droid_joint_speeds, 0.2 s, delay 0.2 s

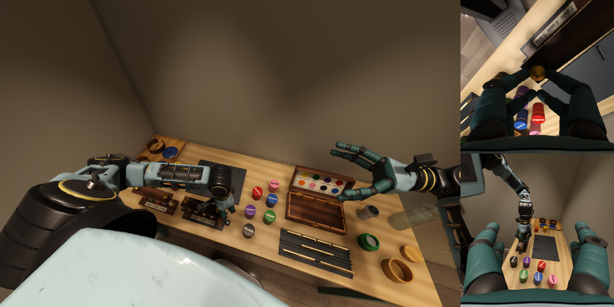R joints 33 38 -23 89 129 -89 9, 447 -113 410, -26 96 -12, 95 28 15, 112, tips 19 -66 131, 19 66 131, -19 66 131, -19 -66 131. L joints 27 52 -65 126 45 -88 -55, 310 168 126, 0 0 -100, 51 86 0, 20, tips 18 18 131, 19 -18 131, -19 -8 128, -19 6 127. Torso joints 912. Base. Camera 122 35 747, 56 30 -78, 47 -88 0

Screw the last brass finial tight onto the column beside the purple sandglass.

[0.00, 0.00, 0.00, -0.01, 0.00, 0.00, 0.00, 0.00, 0.000, 0.000, 0.000, 0.000, 0.000, 0.000, 0.000, 0.000, 0.000, 0.000, 0.000, 0.000, 0.27, 0.08, -0.38, 0.10, 0.01, 0.12, -1.83, 0.96, 0.000, -0.008, 0.000, 0.000, 0.006, -0.005, 0.000, 0.014, -0.002, 0.000, -0.011, -0.001, 0.000, 0.000, 0.000, 0.00]
